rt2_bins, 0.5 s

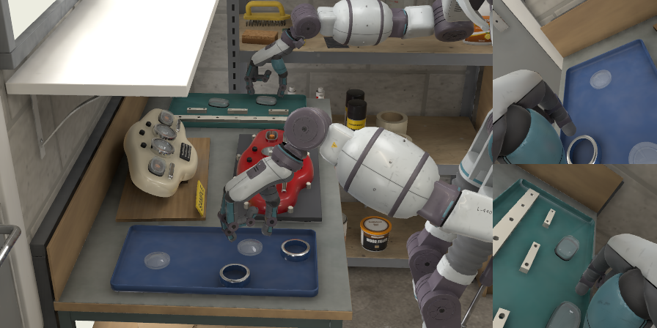R 524 -505 47, 0 1 -100, 99 -15 0, 46, tips 22 12 153, 22 103 154, 9 54 92. L 527 365 103, -1 1 -100, -94 -34 1, 33, tips 21 -21 153, 22 -94 155, 8 -54 93. Base. Camera 451 1592 925, 6 -88 -48, -100 -6 -1

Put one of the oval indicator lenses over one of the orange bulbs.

0 128 128 109 127 128 112 156 128 128 128 128 128 128 128 128 128 128 128 128 128 128 128 185 128 128 128 128 128 128 128 128 128 128 128 128
